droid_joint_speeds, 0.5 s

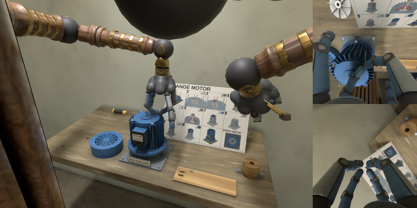R joints 73 103 -130 146 4 -75 11, 579 -412 288, 78 -26 -57, 12 95 -27, 19, tips 0 -19 179, 19 0 178, 0 19 178, -20 0 178. L joints 20 83 -101 103 83 -83 -141, 584 -33 192, -5 5 -100, 71 -70 -7, 3, tips 0 11 162, 116 0 177, 0 -12 163, -117 0 177. Torso joints 419. Base. Camera -138 -316 569, 85 35 -39, 37 -93 -2

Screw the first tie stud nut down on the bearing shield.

[0.00, 0.00, 0.00, 0.00, 0.00, 0.00, 0.00, 0.90, 0.000, 0.000, 0.000, 0.000, 0.000, 0.000, 0.000, 0.000, 0.000, 0.000, 0.000, 0.000, 0.00, 0.00, 0.00, 0.00, 0.00, 0.00, 0.00, 0.94, 0.000, 0.021, 0.006, 0.006, 0.000, -0.004, 0.000, -0.028, 0.011, -0.006, 0.000, -0.002, 0.000, 0.000, 0.000, 0.000]
